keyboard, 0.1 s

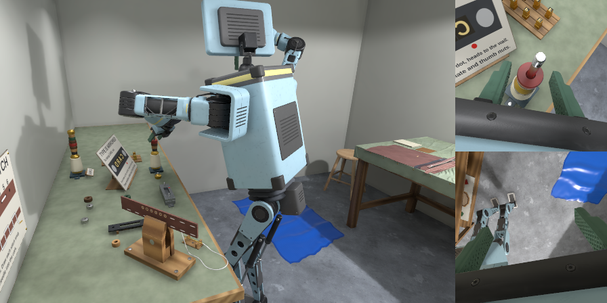R 85 83 1736, 0 100 0, 54 0 84, 110. L -373 440 1449, -57 70 43, 62 1 79, 52. Base. Camera 625, 1 33 94, 100 -2 0

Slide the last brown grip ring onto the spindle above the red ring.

L> d4 r4 s6
